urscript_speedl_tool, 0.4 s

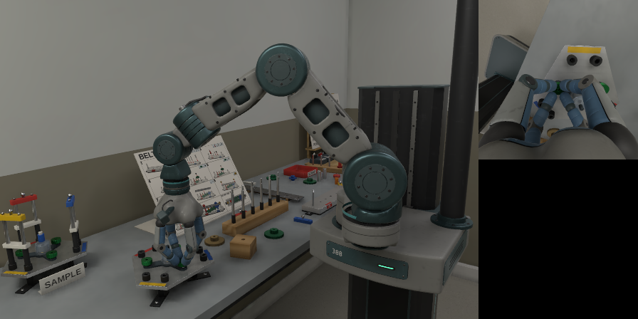R -150 404 803, 0 100 0, -59 0 81, 15, tips 0 -17 156, 17 0 157, 0 17 156, -17 0 156. Base. Camera 492, -1 22 98, 100 4 0

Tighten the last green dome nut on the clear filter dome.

speedl(in_tool([0.000, 0.000, 0.000, 0.00, 0.00, 2.16]), a=5)
rq_move(255)
set_thumb([0.000, 0.000, 0.000])
set_index([0.000, 0.000, 0.000])
set_middle([0.000, 0.000, 0.000])
set_ring([0.000, 0.000, 0.000])
set_base([0.000, 0.000, 0.000])
